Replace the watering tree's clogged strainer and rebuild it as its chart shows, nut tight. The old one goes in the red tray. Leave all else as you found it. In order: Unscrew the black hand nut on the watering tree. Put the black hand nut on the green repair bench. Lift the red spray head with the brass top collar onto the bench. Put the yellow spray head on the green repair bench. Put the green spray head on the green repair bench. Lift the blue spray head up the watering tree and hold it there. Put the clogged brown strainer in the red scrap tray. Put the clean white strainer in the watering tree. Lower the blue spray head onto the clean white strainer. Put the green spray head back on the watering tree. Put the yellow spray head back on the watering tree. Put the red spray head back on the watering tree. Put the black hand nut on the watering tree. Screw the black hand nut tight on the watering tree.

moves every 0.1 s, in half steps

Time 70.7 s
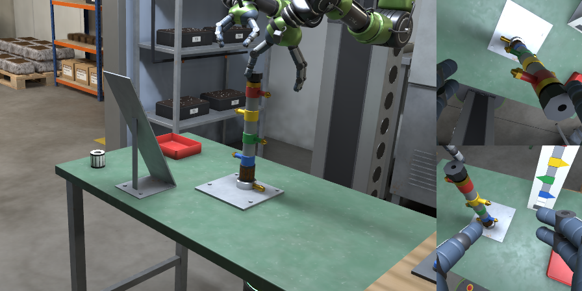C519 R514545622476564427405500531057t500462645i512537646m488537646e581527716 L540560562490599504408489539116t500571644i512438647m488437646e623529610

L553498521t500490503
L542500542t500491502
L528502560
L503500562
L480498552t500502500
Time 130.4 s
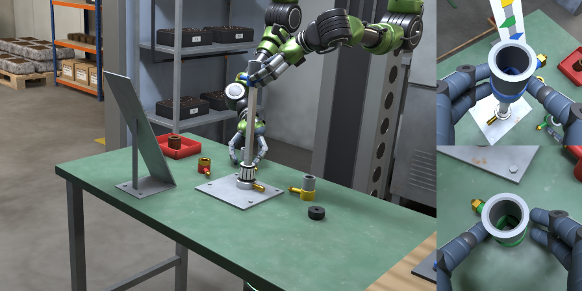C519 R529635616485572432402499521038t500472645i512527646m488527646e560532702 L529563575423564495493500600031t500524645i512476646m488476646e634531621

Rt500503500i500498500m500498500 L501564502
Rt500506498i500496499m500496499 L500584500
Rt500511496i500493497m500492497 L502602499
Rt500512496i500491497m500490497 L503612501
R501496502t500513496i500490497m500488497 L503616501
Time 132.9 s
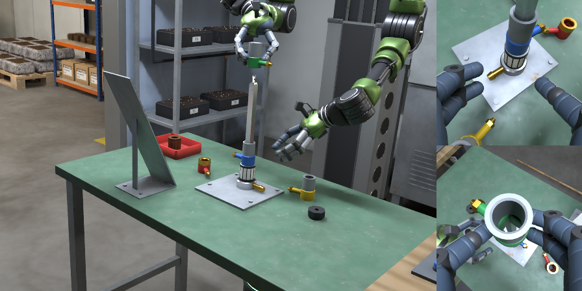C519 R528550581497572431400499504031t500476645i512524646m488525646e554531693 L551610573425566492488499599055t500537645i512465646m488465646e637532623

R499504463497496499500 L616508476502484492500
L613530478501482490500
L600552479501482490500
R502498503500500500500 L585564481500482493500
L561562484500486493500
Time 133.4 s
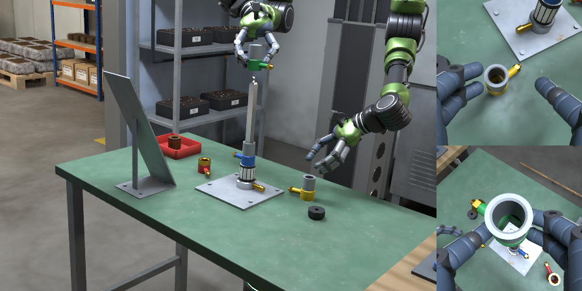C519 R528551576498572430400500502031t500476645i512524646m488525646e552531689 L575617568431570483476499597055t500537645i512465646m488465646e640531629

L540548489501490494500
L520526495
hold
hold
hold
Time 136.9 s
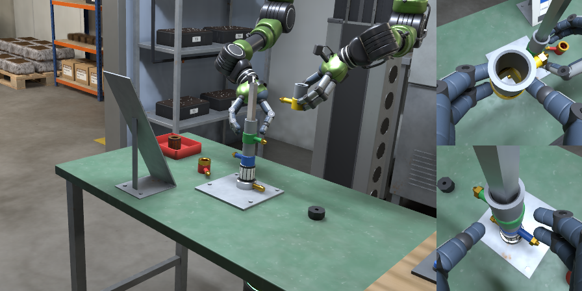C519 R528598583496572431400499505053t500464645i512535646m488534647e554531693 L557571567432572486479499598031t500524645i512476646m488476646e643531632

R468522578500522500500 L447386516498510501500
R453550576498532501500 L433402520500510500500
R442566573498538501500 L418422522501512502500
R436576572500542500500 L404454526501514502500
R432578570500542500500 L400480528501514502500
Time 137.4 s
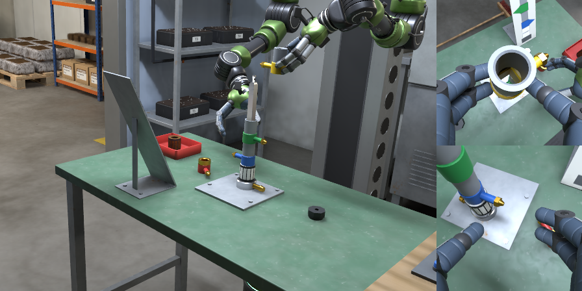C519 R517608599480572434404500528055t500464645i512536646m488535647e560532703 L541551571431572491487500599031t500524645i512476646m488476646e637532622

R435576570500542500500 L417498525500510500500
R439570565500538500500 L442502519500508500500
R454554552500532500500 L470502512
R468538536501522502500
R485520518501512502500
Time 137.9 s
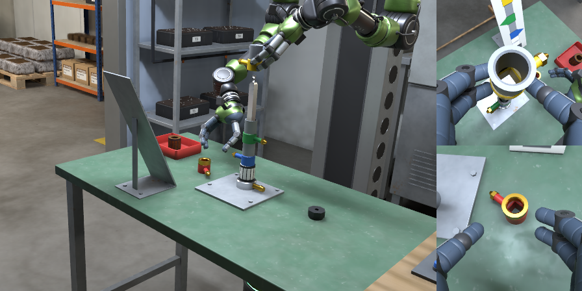C519 R504623612464572441415500553055t500464645i512536646m488535647e560532702 L529551575431572495492500600031t500524645i512476646m488476646e630531617

hold
R499500503
hold
hold
R496512490 L502504503500494500500
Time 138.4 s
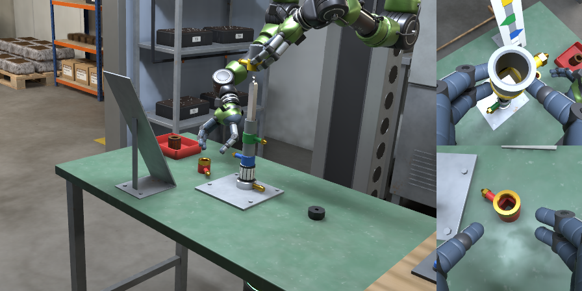C519 R503624613462572442416500554055t500464645i512536646m488535647e560532702 L529551575431572495492500600031t500524645i512476646m488476646e630531617

R489526478 L503510505500490500500
R479542466 L503522505500490500500
R475552459t500503500i500496500m500497500 L502532503
R475548464i500498500 L501538502
R483534473i500497500m500497500 L501538502
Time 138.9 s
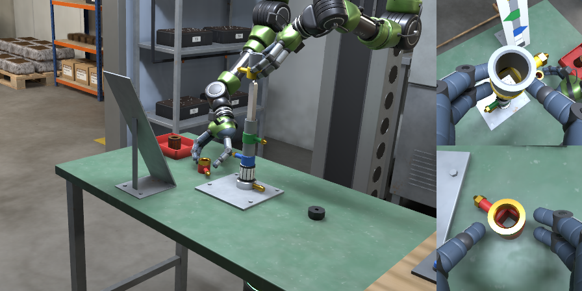C519 R499633606462572442416500554051t500465645i512534646m488534647e548531690 L529556575431572492487499599031t500524645i512476646m488476646e633531619

R493516488t500510500i500490500m500490500 L503536501
Rt500511500i500488500m500488500 L504538502
Rt500511500i500488500m500488500 L504546502t500493498i500507498m500507498
R501498502t500502500i500499500m500498500 L502558503
Rt500505498i500498499m500498499 L501580502
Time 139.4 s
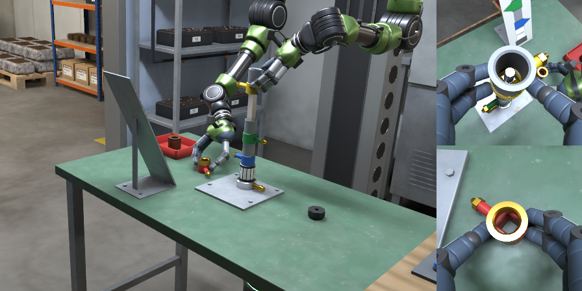C519 R498635605462572442416500554034t500474646i512525647m488525647e544530687 L529568575431572491487500599032t500525645i512476646m488476646e634531620

Rt500510496i500494497m500494497 L501594502
Rt500511496i500492497m500492497 L501586502
R500496500t500512496i500490497m500489497 L502564503t500491498i500508498
R501482502t500511497 L502540503t500490498i500509498m500509498
R503466501i500490498 L502524503t500492498i500507498m500507498
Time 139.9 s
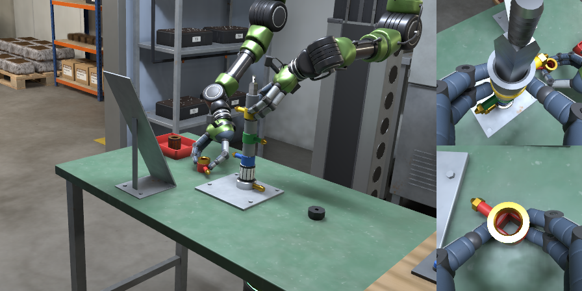C519 R498634604462572442416499554031t500476644i512525646m488524646e545530687 L529584575431572492487499599031t500524645i512476646m488476646e633531620

R503434501 Lt500497499i500502499m500502499
R504406500498498501500 Lt500501500i500499500m500499500
R506384499 Lt500503500i500498500m500498500
R507374496500496500500 L503500501t500504500i500497500m500497500
R509370492500494500500 L515494502t500505500i500496500m500496500
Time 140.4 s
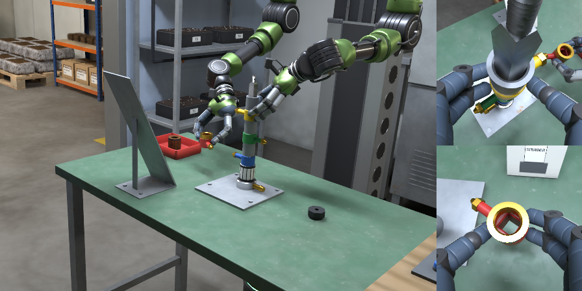C519 R499612604463572442415500553031t500476644i512524646m488524646e557532699 L529585575431572492487500599038t500528645i512473646m488473646e633531620

R512370488498492501500 L531488505t500509500i500491500m500490500
R517374485498490501500 L553480505499498498500t500508500
R521374480498486501500 L565480502501494497500
R528376476500484500500 L565496491506484494500t500503500
R530378472500482500500 L558516476512474488500
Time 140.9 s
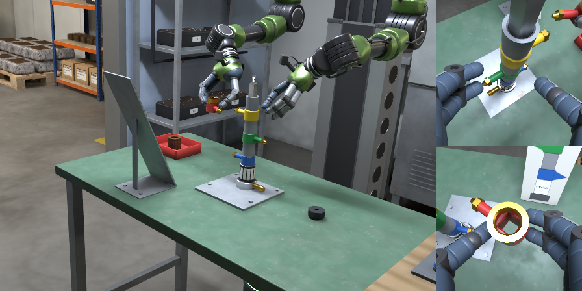C519 R503584600469572438410499544031t500476644i512524646m488524646e562531705 L541583575434574489482498598055t500536645i512465646m488464646e639532625

R531380470500480500500 L546532465516468483500
R531380467498480501500 L537540461517464482500
R534382467498478501500 L532544460517462482500
R539386464499476498500 L530544458517462482500
R550400455499472498500 L532544460517462482500
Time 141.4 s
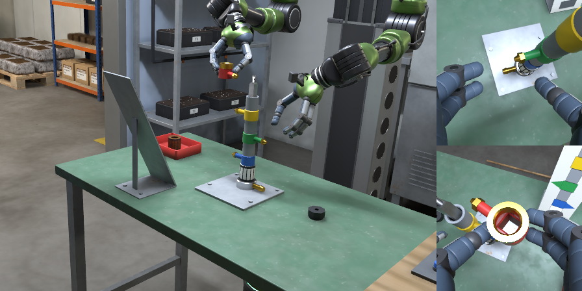C519 R511558592480572434404500529031t500476644i512524646m488524646e559532702 L549592565448584484455489589055t500536645i512465646m488464646e639532626

R560420445500470500500 L530544458517462482500
R570452434500466500500 L529544456516462483500
R574480429500466500500 L529544456516462483500
R562498441499470498500 L529546459517462482500
R545504458499480498500 L528546457517462482500
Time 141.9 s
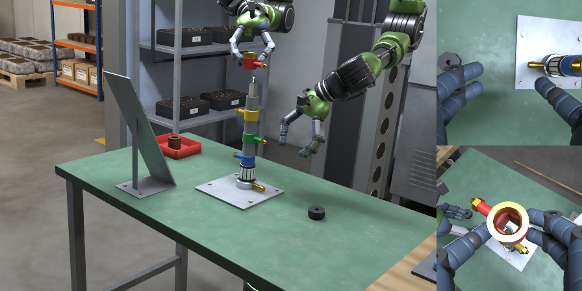C519 R525551578496572431400500506031t500476644i512524646m488524646e552531691 L556603555465592483430486570055t500536645i512465646m488464646e636532622

R525502480 L529544459517462482500
R511500495500496500500 L530544458517462482500
R504498502498498501500 L530544458516462481500
L528544457515462482500
L528544457516462483500
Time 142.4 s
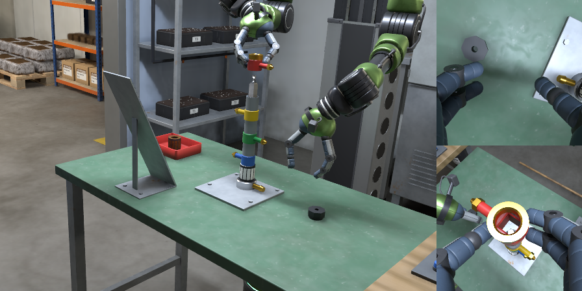C519 R528551576498572431400499503031t500476644i512524646m488524646e552531689 L562613546483598488411490544055t500536645i512465646m488464646e632531614

L529544456517462482500
L529546456517462482500
L528544457517464482500
R501498502 L525538464514468484500
L520528471511476487500
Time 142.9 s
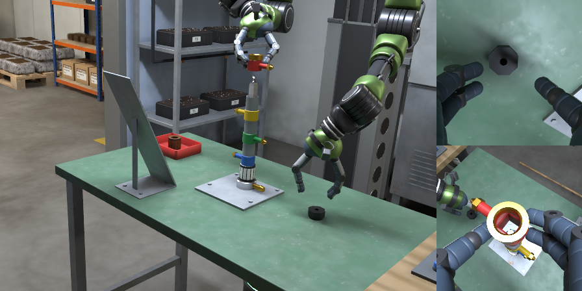C519 R528551576498572431400499503031t500476644i512524646m488524646e552531689 L569623536497600498402498518055t500536645i512465646m488464646e626528602

L514516484505484492500
hold
hold
hold
hold
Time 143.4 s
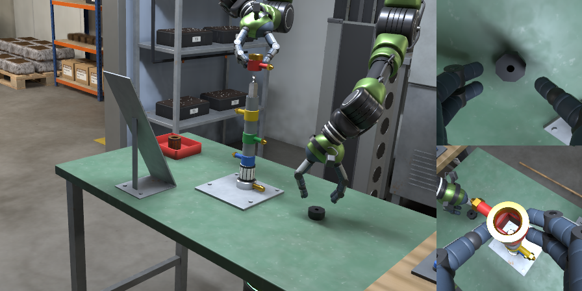C519 R528551576498572430400499503031t500476644i512524646m488524646e552531689 L570625535500600500401500513055t500536645i512465646m488464646e624527599

hold
hold
R502508503500502500500 L500510500
R502518503501504502500 L500524500
R503528505501504502500 L498542501500498500500
R500532504499504503500 L499552503t500497500i500503500m500504500
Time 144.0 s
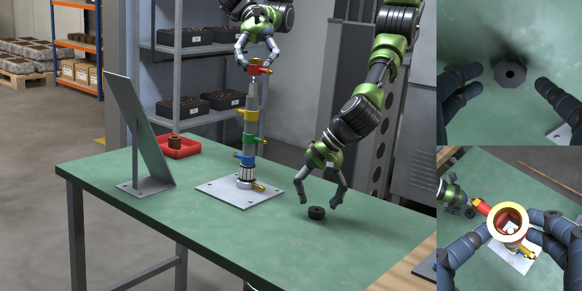C519 R528555576496572431400499504031t500476644i512524646m488524646e552531690 L570630535500600500401500512055t500536645i512465646m488464646e623526596

R500536504 L499548503500498500500i500502500m500502500
R499536503 L501534502i500503500m500503500
R501536502 L501516502t500490500i500510500m500510500
R501534502 Lt500489500i500512500m500512500
R502530503 Lt500489500i500512500m500512500
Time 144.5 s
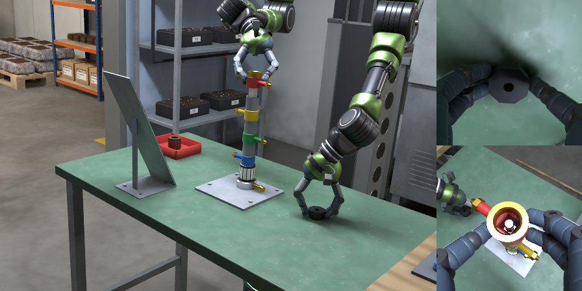C519 R528563576495572431400498505031t500476644i512524646m488524646e553531692 L570636535500600500401500512035t500527645i512474647m488474646e619523589

R499526503 L502498503t500497500i500502500m500502500
R499522503 Lt500494498i500503499m500504499
R499520503 Lt500489496i500506497m500507497
R501516502 Lt500488496i500508497m500509497
R501514502t500508498i500492498m500493498 L500496500t500487496i500510497m500512497
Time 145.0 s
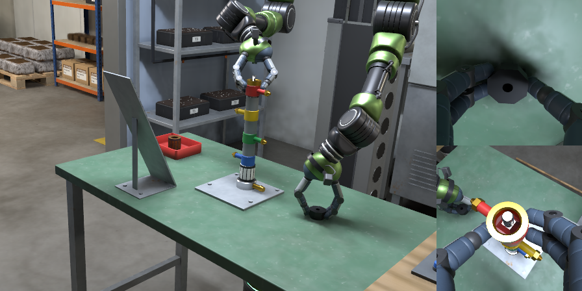C519 R528568576495572431400498505031t500476644i512524646m488524646e554531692 L570636535500600500401500512033t500524645i512476646m488474646e619523589

Rt500503499i500497499m500498499 L500482500t500488497
Rt500499500i500501500m500501500 L499464503
Rt500498500i500502500m500502500 L495432508500502500500
R501498506t500497500i500504500m500503500 L491404512500504500500
R502494518t500496500i500505500m500504500 L482384520500508500500
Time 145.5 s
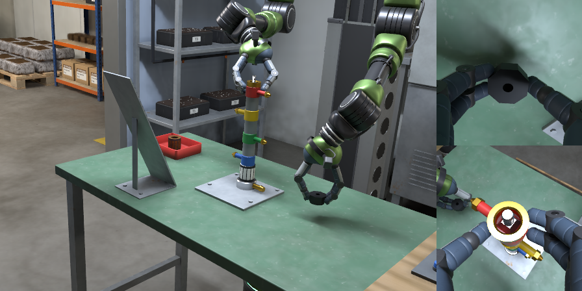C519 R528569576495572431400498505037t500473645i512527646m488526646e554531692 L569624536500600500401500513032t500525645i512476646m488474646e624527598

R501486537t500490500i500509500m500510500 L476378529500510500500
R498476562 L465378535500514500500
R492470582499502498500t500496500i500503500m500504500 L461380540500516500500
R473470598497504499500t500496500i500504500m500504500 L458382542500518500500
R454474605493506500500t500497500 L458382542502518499500
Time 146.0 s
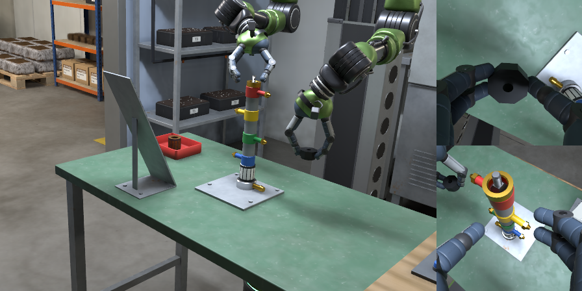C519 R525563592494571430400499507053t500464645i512535646m488535646e559532701 L561597543499600499403500524032t500525645i512476646m488474646e628530609

R436478610491508501500t500497500 L458384542502518499500
R429480609490508499500t500499500 L456384543502518499500
R425482607491508501500t500500501 L456384543500518500500
R428482600491508501500t500500501 L457384541500518500500
R441486580491508501500 L457384541501518502500
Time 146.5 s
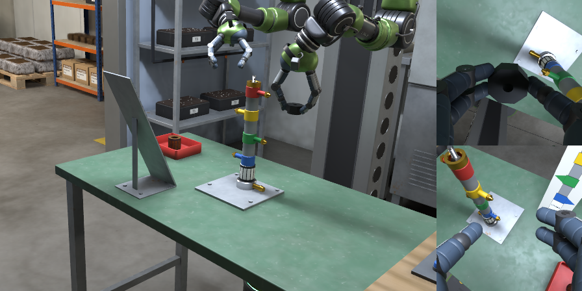C519 R509559615490566425401500513057t500462645i512537646m488536646e568531707 L551571552500600499407500537032t500525645i512476646m488474646e625530610

R460490557 L456386543503520501500
R479494531 L449394550502524499500
L441408560502528499500
L428434570500534500500
L422462576500538500500
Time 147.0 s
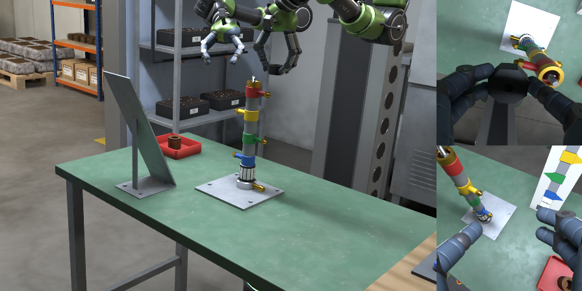C519 R505558620489564424401500514057t500462646i512537646m488536646e570531706 L538551565500600499417500556032t500525645i512476646m488474646e616527606

L428490570500538500500
L441506557503530501500
R501500502 L465518535503520501500
L485522518
L497516507
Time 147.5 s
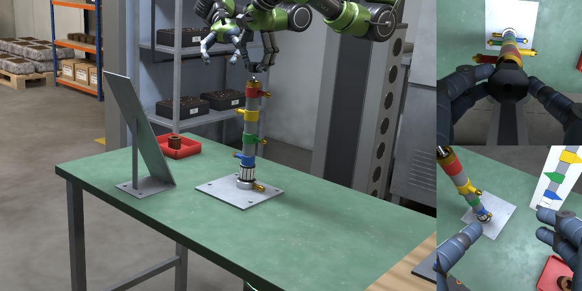C519 R505558621489564424401500514057t500462646i512537646m488536646e569531706 L527554574500600500428500570032t500525645i512476646m488474646e609525606

R503498501
hold
L503500501
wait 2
L501502502
L500504500
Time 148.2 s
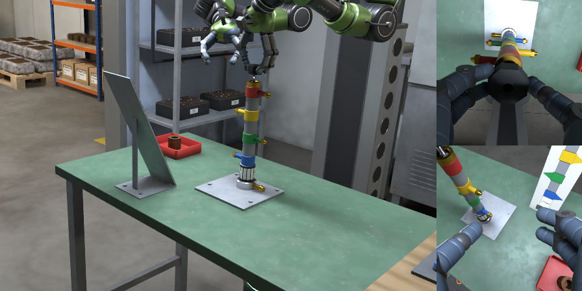C519 R505558620489564424401500514057t500462646i512537646m488536646e569531706 L527555574500600500428500570032t500525645i512476646m488474646e610525606

L500508500
L500510500
L501512502
L502512503
L501510502
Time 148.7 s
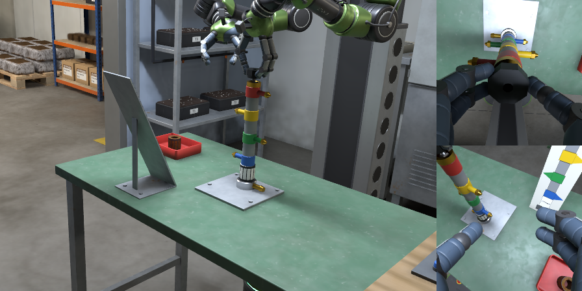C519 R505558620489564424401500514057t500462646i512537646m488536646e569531706 L527557575500600500428500570032t500525645i512476646m488474646e610525606

L503508501i500508499m500512497
L503508501
L503506501
hold
L503498501
hold
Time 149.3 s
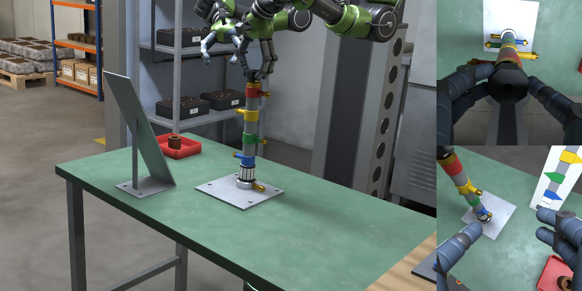C519 R505558621489564424401500514057t500462646i512537646m488536646e569531706 L527558574500600500428500570032t500525645i512476647m488474646e610525607

hold
hold
hold
hold
L501500502498516501500
L501500502500534500500
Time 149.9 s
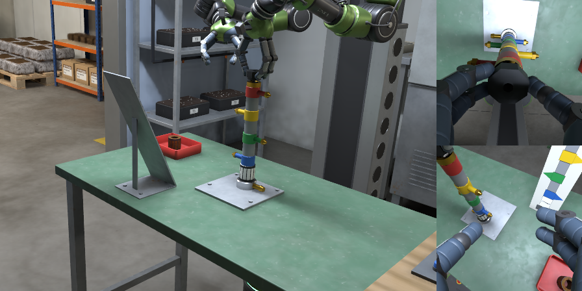C519 R505558620489564424401500514057t500462646i512537646m488536646e569531706 L527558574500600500429500570032t500525645i512476647m488475646e610525606

L501500502500546500500
L503500501500546500500t500491497i500506498m500509497
L503500501500532500500t500497499i500502499m500503499
L504500500501514502500t500501500i500499500m500499500
L509500499504490502500t500502500i500498500m500498500
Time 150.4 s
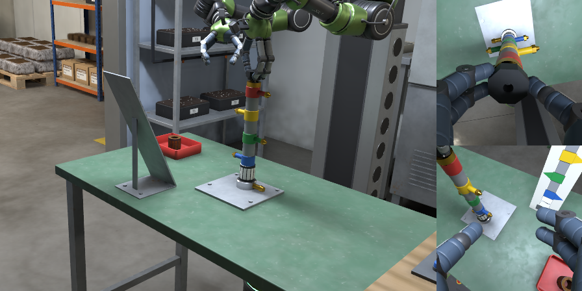C519 R505558620489564424401500514057t500462646i512537646m488536646e569531706 L527558574500600500451500587033t500525645i512476646m488474646e607524604

L512502497505472504500t500503500i500496500m500497500
L514502496505460504500t500504500i500495500m500495500
L516500495503456505500t500512500i500487500m500488500
L517502494503456505500t500522499i500480500m500481500
L517502494503458505500t500532498i500475500m500475500
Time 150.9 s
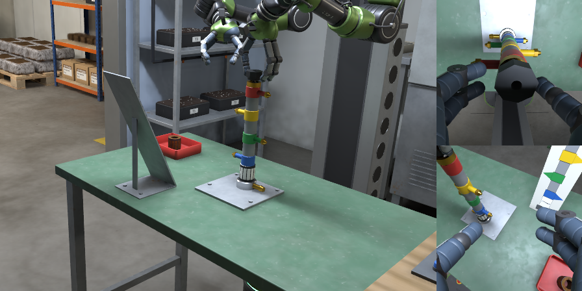C519 R505558621489564424401500514057t500462646i512537646m488536646e569531706 L530559574496600503430495571058t500539645i512464647m488463646e613526607

L517502494504458507500t500528499i500473500m500475500
L517502494504458507500t500517500m500481500
L519502493504458507500t500505501
L520500495505460504500t500500501m500496500
L524500493502472503500
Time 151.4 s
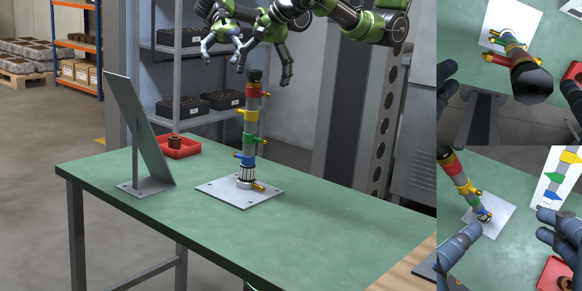C519 R505558620489564424401500514057t500462646i512537646m488536646e569531706 L533559572491599504411490545110t500564645i512438647m488437647e621529611

L526500493501486502500
L534500505
L538500516
L548500520
L553500510t500495502
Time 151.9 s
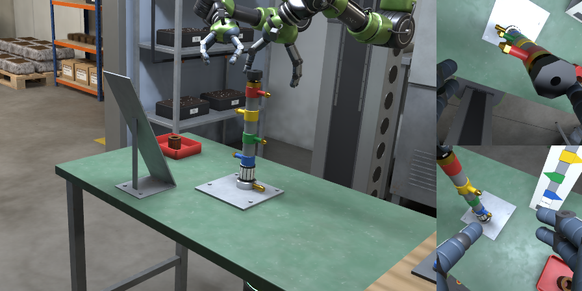C519 R505558620489564424401500514057t500462646i512537646m488536646e569531706 L540559573490599504409489539115t500569644i512438647m488437647e627530615

L554500493t500493502
L547500473t500491503
L530500453t500490503
L511500442t500490502
L487500437
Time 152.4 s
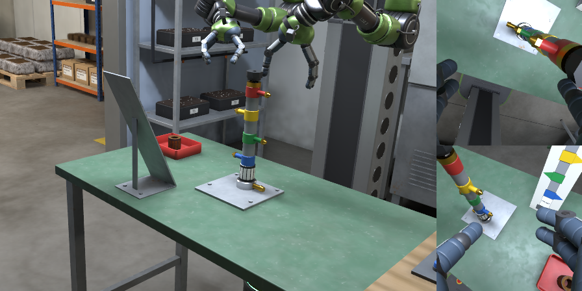C519 R506558621489564424401500514057t500462646i512537646m488536646e569531706 L549559569489599504410488542105t500560647i512438647m488437647e630531616

L469502449
L456502471t500503499
L453498496t500505499
L458496519t500507499
L464496534t500507499
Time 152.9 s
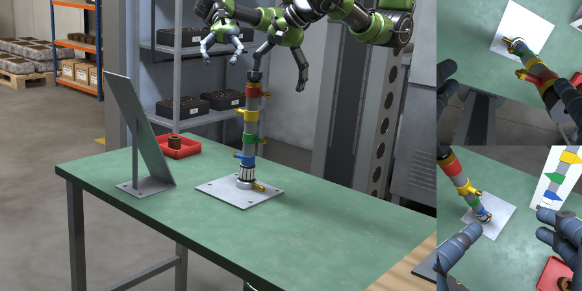C519 R505558620489565424401500514057t500462646i512537646m488536646e569531706 L540560562490599504409489539103t500558647i512438647m488437647e623529610

L479498546t500508498
L492500556t500509498
L513498560t500506498
L531498551
L545500531t500498501
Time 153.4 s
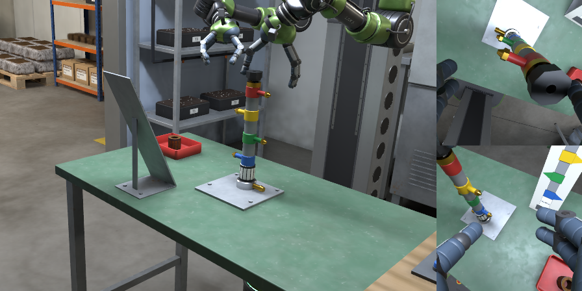C519 R505558621489564424401500514057t500462646i512537646m488536646e570531706 L538560572490599504408489539116t500571644i512438647m488437647e625530614

L551500514t500495502
L550502490t500494502
L544502473t500491502
L531502455t500490503
L514500442t500489503
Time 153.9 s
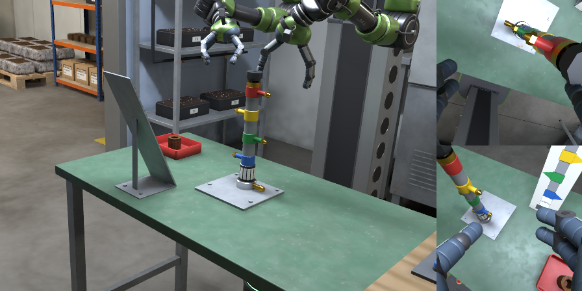C519 R505558621489564424401500514057t500462646i512537646m488536646e569531706 L548560572490599505410489542115t500569644i512438647m488437647e630531617

L490500438t500490503
L468504440t500494501
L453506465
L450502491t500503499
L457496517t500505499
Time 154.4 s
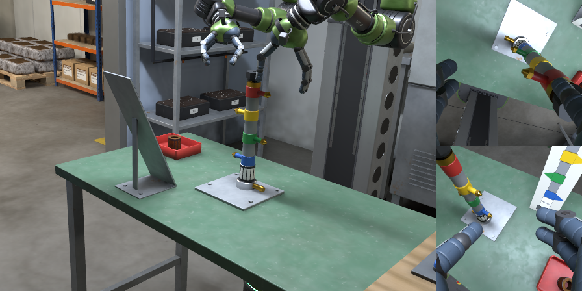C519 R505559619489565425401500514057t500462646i512537646m488536646e569531706 L542561561490599505409489540102t500556647i512438647m488437647e624529610

L465494535t500507499
L482496546t500507499
L494498555t500509498
L515498559t500507498
L533498550
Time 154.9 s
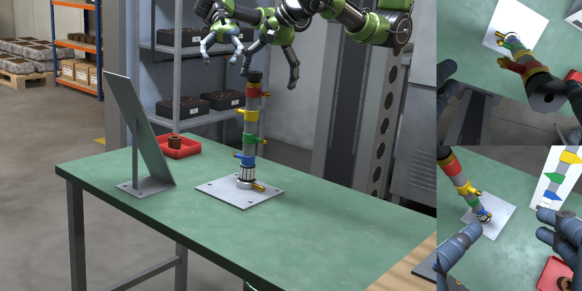C519 R505558620489564424401500514057t500462646i512537646m488536646e570531706 L537560570490599504408489538114t500569644i512438647m488437647e624530613

L546500533t500498501
L552502513t500495501
L549502489t500494502
L545502470t500492502
L531502455t500491503
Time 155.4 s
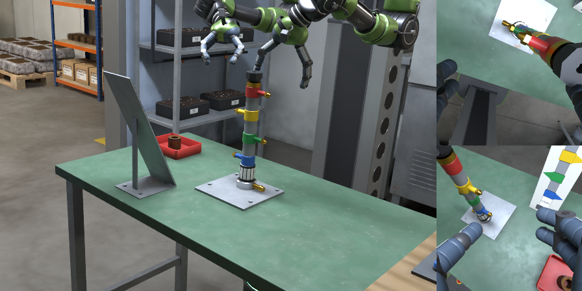C519 R505558621489564424401500514057t500462646i512537646m488536646e569531706 L546560573490599505409489541116t500571644i512438647m488437647e630531617

L514500442t500490503
L490500438t500490503
L468502440t500494501
L454506463
L449502489t500503499
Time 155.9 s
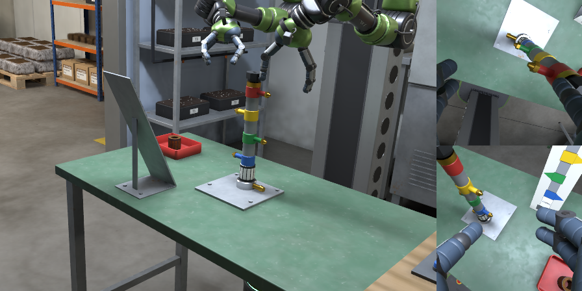C519 R506558620489564424401500514057t500462646i512537646m488536646e569531706 L546560563489599505409489541102t500557647i512438647m488437647e625530611

L456498516t500505499
L465496535t500506499
L482496546t500506499
L493498554t500508498
L496498554
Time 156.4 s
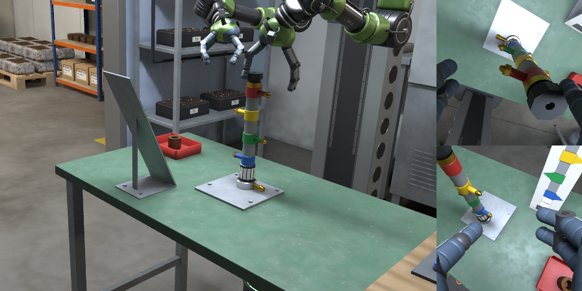C519 R505558620489565424401500514057t500462646i512537646m488536646e570531706 L536561567490599504408490538111t500566645i512438647m488437647e623529612

L491498543
L492500526
L495500510t500498501
hold
hold
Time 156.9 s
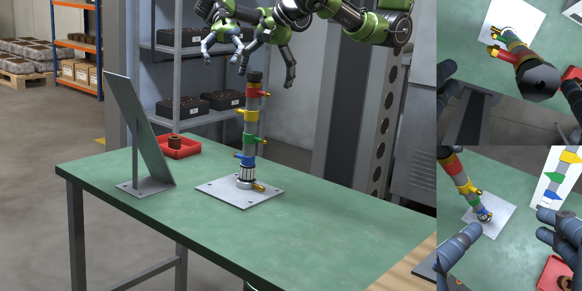C519 R505558621489564424401500514057t500462646i512537646m488536646e569531706 L535560573490599504409489539111t500566645i512438647m488437647e623530613

Lt500499500
L509498504
L539498521
L569498533
L591500507
